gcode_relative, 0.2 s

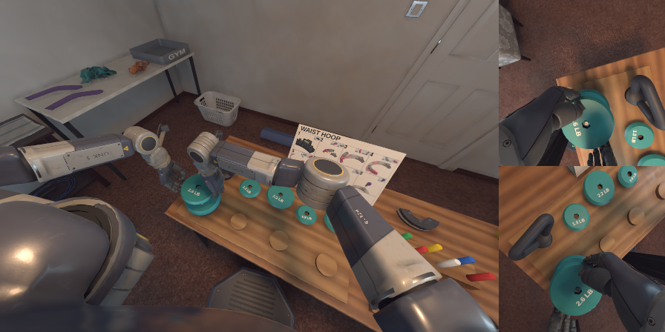R 406 285 192, 4 70 -71, 3 -71 -70, 18, tips 23 78 101, 22 111 122, 4 111 124, -13 111 120, -28 104 102. L 400 343 192, 18 -69 -71, 10 -70 71, 18, tips 23 -77 101, 22 -110 122, 5 -111 124, -13 -111 120, -28 -104 102. Base. Camera 108 24 736, 60 16 -78, 26 -97 0

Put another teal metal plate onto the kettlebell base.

T1 G91 G1 X-0.2 Y-0.7 Z-11.1 A0.0 B0.0 C0.0 S3.2
T2 G91 G1 X-0.6 Y0.2 Z-10.5 A0.0 B0.0 C0.0 S3.2
T2 M100 (index) 0.5 1.9 0.2
